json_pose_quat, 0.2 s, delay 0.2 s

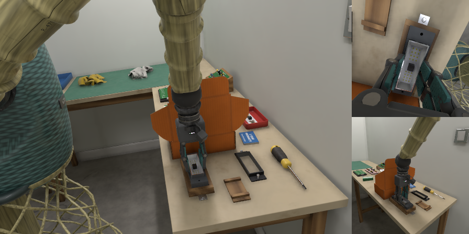R 561 -102 58, 0 1 -100, -100 3 0, 38. Camera 456 -809 549, 9 90 -42, 98 -15 -12
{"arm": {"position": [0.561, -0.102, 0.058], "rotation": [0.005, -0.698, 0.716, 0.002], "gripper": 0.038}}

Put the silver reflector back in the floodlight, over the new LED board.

{"arm": {"position": [0.562, -0.102, 0.063], "gripper": 0.049}}
